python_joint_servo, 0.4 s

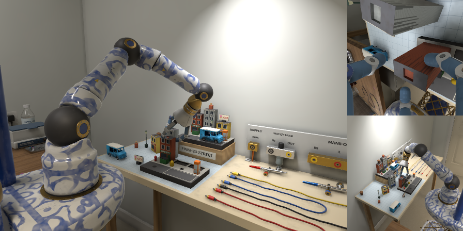R joints -18 46 -49 95 62 91 65, 513 21 938, -9 62 -78, -47 -72 -52, 64, tips 0 -40 147, 34 20 146, -35 20 146. Torso joints 502. Base. Camera -205 -575 1206, 77 61 -19, 62 -78 1
arm.servo_j([-0.310, 0.796, -0.859, 1.659, 1.077, 1.584, 1.143])
arm.gripper.move(0.064)
arm.move_thumb(0.000, -0.040, 0.147)
arm.move_index(0.034, 0.020, 0.146)
arm.move_middle(-0.035, 0.020, 0.146)
torso.move(0.502)
base.move(0.000, 0.000, 0.000)

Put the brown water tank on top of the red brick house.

arm.servo_j([-0.422, 0.678, -0.938, 1.628, 0.992, 1.578, 1.234])
arm.gripper.move(0.062)
arm.move_thumb(0.000, -0.038, 0.147)
arm.move_index(0.034, 0.019, 0.146)
arm.move_middle(-0.034, 0.020, 0.146)
